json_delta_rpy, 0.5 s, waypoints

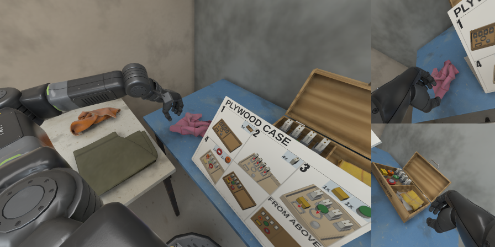R 383 -401 191, 42 8 -91, 89 15 42, 15, tips 15 32 125, 21 62 125, 4 62 125, -13 62 122, -27 64 109. L 419 351 165, 0 0 -100, -99 11 0, 29, tips 15 -25 124, 21 -69 125, 4 -69 125, -13 -70 122, -28 -71 109. Base. Head 35 42. Camera 97 48 561, 56 43 -71, 57 -82 -4

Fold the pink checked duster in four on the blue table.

{"right": {"position": {"x": 0.5, "y": 0.1, "z": -0.1}, "rotation": {"roll": 0.1, "pitch": 0.0, "yaw": 0.0}, "index": {"index_x": 0.0, "index_y": -0.1, "index_z": 0.0}, "middle": {"middle_x": 0.0, "middle_y": -0.1, "middle_z": 0.0}, "ring": {"ring_x": 0.0, "ring_y": -0.2, "ring_z": 0.0}, "little": {"little_x": 0.1, "little_y": 0.0, "little_z": 0.0}}, "left": {"position": {"x": 130.1, "y": 16.5, "z": -48.8}, "rotation": {"roll": 0.3, "pitch": -0.2, "yaw": -35.5}, "thumb": {"thumb_x": 0.1, "thumb_y": 0.6, "thumb_z": 0.0}, "index": {"index_x": 0.0, "index_y": -0.5, "index_z": 0.0}, "middle": {"middle_x": 0.0, "middle_y": -0.4, "middle_z": 0.0}, "ring": {"ring_x": 0.0, "ring_y": -0.4, "ring_z": 0.0}, "little": {"little_x": 0.0, "little_y": -0.5, "little_z": 0.0}}, "base": {"forward": -0.1, "left": -0.2, "turn_left": 0.0}}
